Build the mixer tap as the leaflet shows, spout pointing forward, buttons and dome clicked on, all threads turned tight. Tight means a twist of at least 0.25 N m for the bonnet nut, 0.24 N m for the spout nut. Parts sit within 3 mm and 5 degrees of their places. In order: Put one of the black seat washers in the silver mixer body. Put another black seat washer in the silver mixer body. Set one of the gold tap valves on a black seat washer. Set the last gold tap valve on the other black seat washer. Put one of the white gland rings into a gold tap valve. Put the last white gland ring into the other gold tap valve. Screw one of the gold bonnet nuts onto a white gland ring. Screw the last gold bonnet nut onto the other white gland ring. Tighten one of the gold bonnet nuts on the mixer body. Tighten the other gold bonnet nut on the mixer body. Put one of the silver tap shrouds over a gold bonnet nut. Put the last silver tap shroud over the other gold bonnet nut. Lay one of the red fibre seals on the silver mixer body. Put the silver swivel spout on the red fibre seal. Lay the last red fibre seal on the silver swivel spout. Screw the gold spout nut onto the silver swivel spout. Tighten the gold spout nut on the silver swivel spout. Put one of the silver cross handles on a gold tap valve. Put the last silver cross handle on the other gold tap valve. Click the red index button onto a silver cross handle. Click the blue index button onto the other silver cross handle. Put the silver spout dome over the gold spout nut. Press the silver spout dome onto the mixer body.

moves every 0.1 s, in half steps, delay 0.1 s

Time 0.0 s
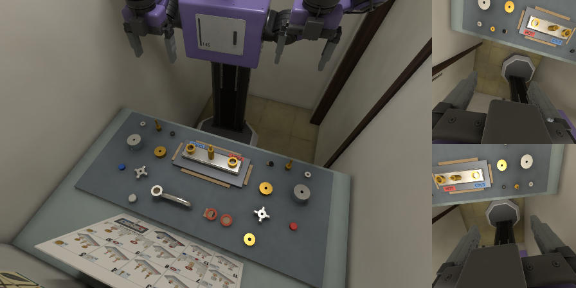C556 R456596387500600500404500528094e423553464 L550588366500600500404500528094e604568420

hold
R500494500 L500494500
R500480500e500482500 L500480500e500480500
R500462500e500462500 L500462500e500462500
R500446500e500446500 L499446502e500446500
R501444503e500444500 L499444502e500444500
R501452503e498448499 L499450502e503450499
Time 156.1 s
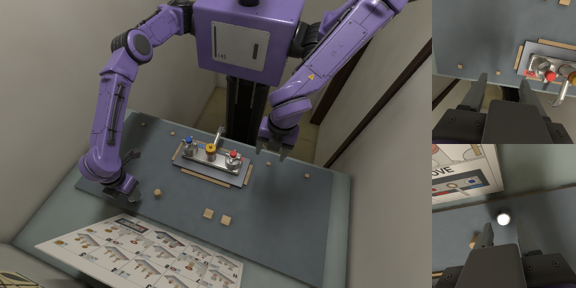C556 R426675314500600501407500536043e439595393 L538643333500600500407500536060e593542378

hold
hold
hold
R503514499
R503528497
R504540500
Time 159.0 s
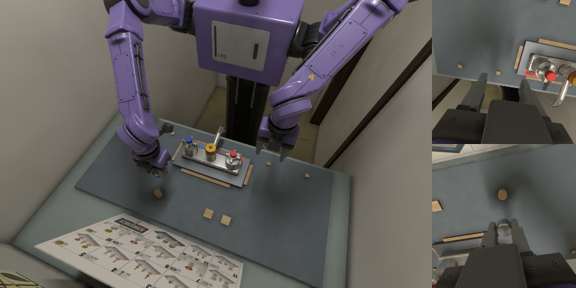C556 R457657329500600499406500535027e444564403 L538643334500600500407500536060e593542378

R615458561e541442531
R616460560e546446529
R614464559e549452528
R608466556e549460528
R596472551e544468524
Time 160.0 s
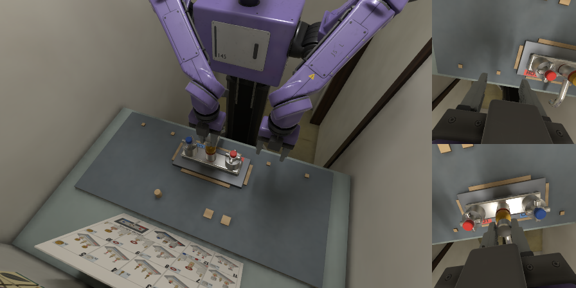C556 R493646348500600500406500535027e459549413 L538643334499600500407500536060e593542378

hold
hold
R500512500
R500522500
R500530500
R500530500
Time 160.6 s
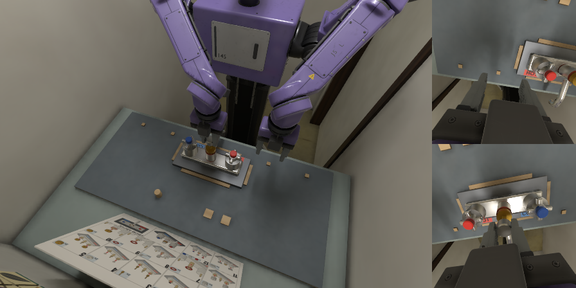C556 R493648348500600500406500535027e460550412 L538643334499600500407500536060e593542378

R500528500
R500528500
R500526500
R500526500
R500522500
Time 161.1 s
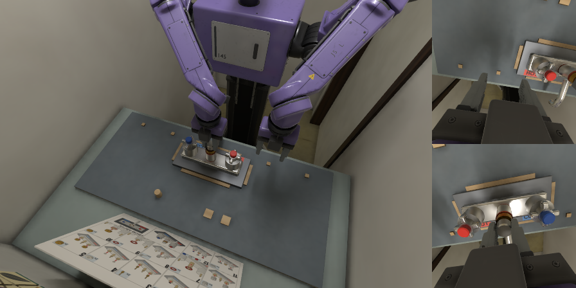C556 R493653348500600500406500535027e461552410 L538643334499600500407500536060e593542378

R500526500
R500528500
hold
hold
hold
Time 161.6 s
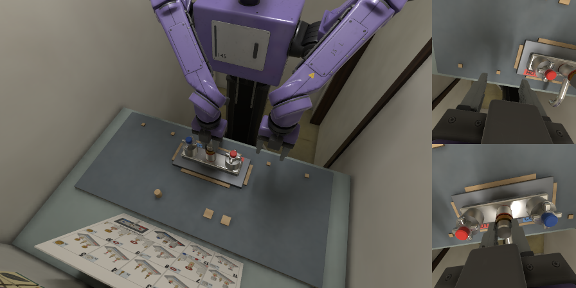C556 R493655348500600499406500535027e461552409 L538643334499600499407500536060e593542378

hold
R500508500
R500500500502500501510
hold
hold
R502500501
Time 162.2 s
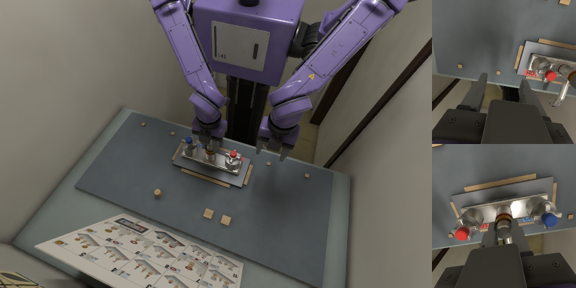C556 R493655348500600500406500535027e461552409 L538643333500600500407500536060e593542378

hold
hold
R500498500
R498492499
R498484499
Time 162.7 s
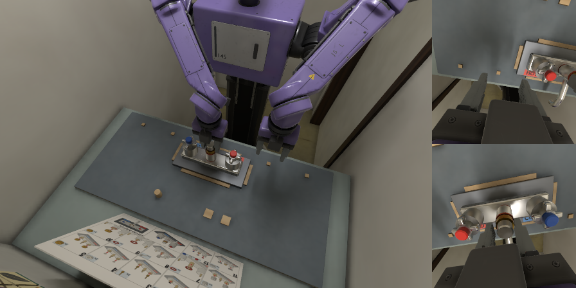C556 R493655348500600500406499535037e461552409 L538643333499600500407500536060e593542378

R500474500
R500468500
R500470500
R500478500e490494507
R500488500
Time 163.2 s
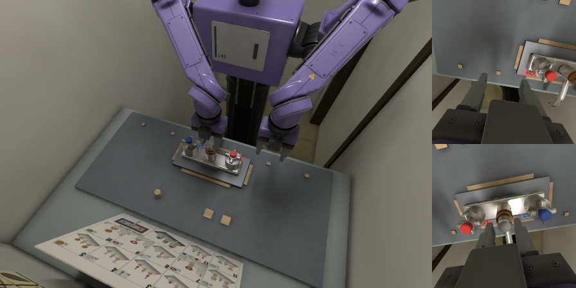C556 R493649348500600500406500535037e461550412 L538643334499600500407500536060e593542378

hold
hold
R500500500500500500470
hold
hold
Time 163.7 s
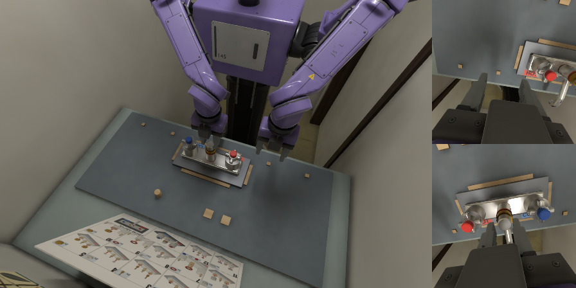C556 R493648348500600500406500535003e460550411 L538643333499600500407500536060e593542378

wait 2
R499506502
R499514502
R499522502
R500524500
R500526500
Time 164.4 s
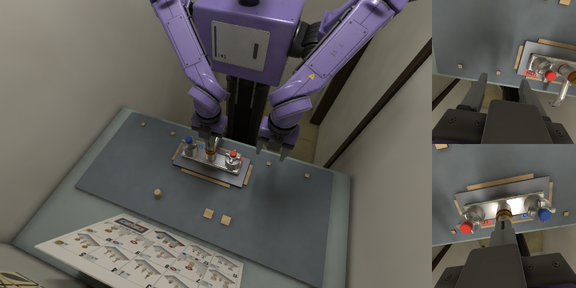C556 R493650348500600500406500535004e460550411 L538643334499600500407500536060e593541378

R500532500
R500532500
R500532500
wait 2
R500522500
R500514500
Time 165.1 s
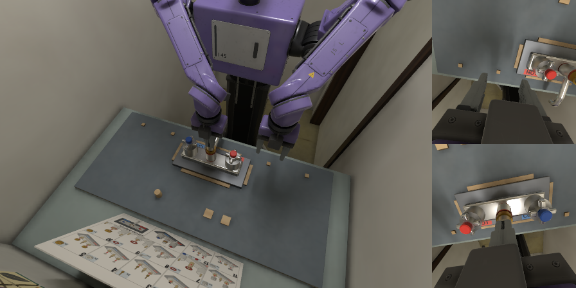C556 R493650348499600499406500535004e460551411 L538642334499600499407500536060e593542378

R500506500
R502496501
R502486501
R497474503500500500540
R481462509500500500540
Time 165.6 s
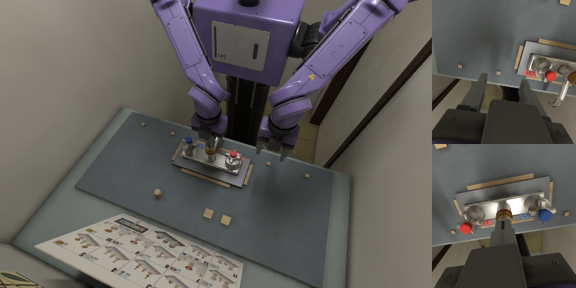C556 R493649348500600500406499535009e460550412 L538643333500600500407500536060e593542378

R459458519500500500535
R427464531
R403474542e429474556
R384484550
R377494555500502500500
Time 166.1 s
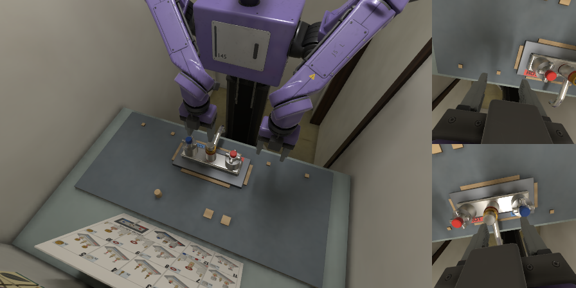C556 R481642353500600500406500535059e450544421 L538643333499600500407500536060e593542378

R377500555
R383504553
R397506546e439500554
R413508538
R435508528
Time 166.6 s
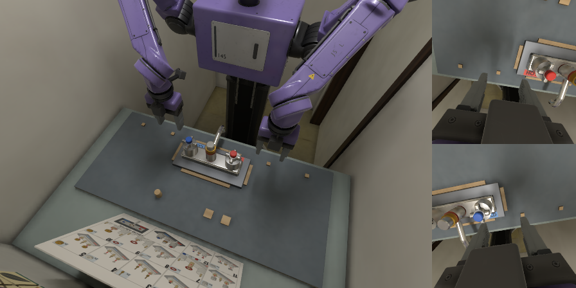C556 R457642364500600499407500536059e436543434 L538643334499600500407500536060e593542378

R456506520
hold
R491500505
hold
hold
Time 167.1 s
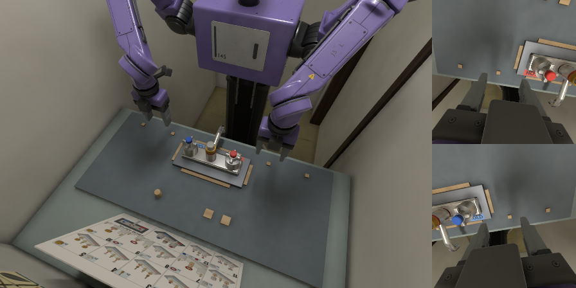C556 R450643367500600500407500536059e433543437 L538643334499600500407500536060e593542378

hold
hold
hold
hold
hold
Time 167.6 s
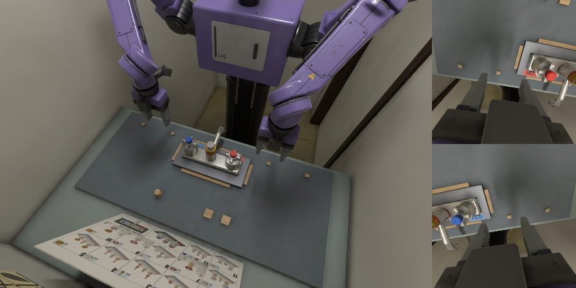C556 R449643367500600500407500536059e433543437 L538643334500600500407500536060e593542378

hold
hold
hold
hold
hold
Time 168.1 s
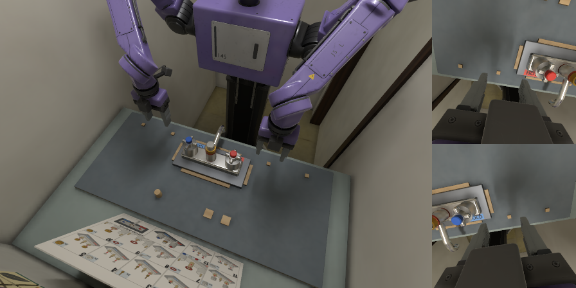C556 R449643367500600500407500536059e433543437 L538643334499600500407500536060e593542378

done
